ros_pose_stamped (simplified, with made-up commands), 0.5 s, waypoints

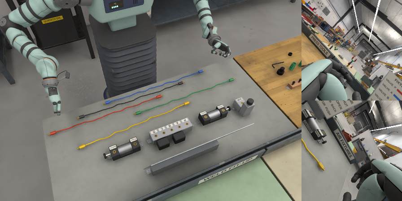R 387 -424 135, 29 -23 -93, 96 5 28, 14, tips 14 21 90, 14 57 92, 5 36 63. L 392 362 188, 69 -72 3, -72 -69 1, 14, tips 14 -21 90, 14 -57 92, 5 -36 63. Base. Camera 1076 -243 969, -57 20 -80, 37 93 -2
right_pose: {position: {x: 0.3871, y: -0.4240, z: 0.1347}, orientation: {x: 0.687, y: 0.702, z: 0.018, w: 0.186}}
right_gripper: {position: 0.0136}
right_thumb: {thumb_x: 0.0139, thumb_y: 0.0207, thumb_z: 0.0902}
right_index: {index_x: 0.0144, index_y: 0.0575, index_z: 0.0917}
right_middle: {middle_x: 0.0051, middle_y: 0.0364, middle_z: 0.0627}
left_pose: {position: {x: 0.3921, y: 0.3616, z: 0.1879}, orientation: {x: 0.643, y: -0.271, z: 0.658, w: 0.285}}
left_gripper: {position: 0.0135}
left_thumb: {thumb_x: 0.0139, thumb_y: -0.0207, thumb_z: 0.0902}
left_index: {index_x: 0.0144, index_y: -0.0575, index_z: 0.0917}
left_middle: {middle_x: 0.0052, middle_y: -0.0362, middle_z: 0.0627}
base: {forward: 0.0000, left: 0.0000, turn_left: 0.000}

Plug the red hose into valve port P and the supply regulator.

right_pose: {position: {x: 0.3675, y: -0.4450, z: 0.1089}, orientation: {x: 0.669, y: 0.671, z: -0.216, w: 0.236}}
right_gripper: {position: 0.0134}
right_thumb: {thumb_x: 0.0139, thumb_y: 0.0208, thumb_z: 0.0898}
right_index: {index_x: 0.0136, index_y: 0.0581, index_z: 0.0912}
right_middle: {middle_x: 0.0051, middle_y: 0.0364, middle_z: 0.0629}
left_pose: {position: {x: 0.3928, y: 0.3606, z: 0.1875}, orientation: {x: 0.642, y: -0.271, z: 0.658, w: 0.285}}
left_gripper: {position: 0.0133}
left_thumb: {thumb_x: 0.0139, thumb_y: -0.0208, thumb_z: 0.0898}
left_index: {index_x: 0.0136, index_y: -0.0580, index_z: 0.0912}
left_middle: {middle_x: 0.0052, middle_y: -0.0363, middle_z: 0.0628}
base: {forward: 0.0001, left: 0.0000, turn_left: 0.000}
